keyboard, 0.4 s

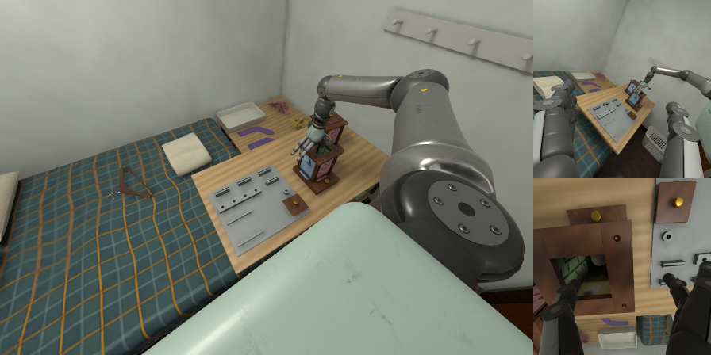R 223 618 630, -1 100 0, -85 0 -52, 121, tips 0 -71 145, 23 102 130, 0 68 147, -23 102 129. L -443 284 6, 41 9 91, 86 -38 -35, 126, tips 0 76 145, 23 -74 147, 0 -74 147, -23 -74 147. Base. Head -35 53. Camera 843, 0 80 60, 100 0 0

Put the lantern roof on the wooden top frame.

R> a22 r22 s65 i2 e2 j1 x29 thumb 0 11 0 middle 0 -14 0
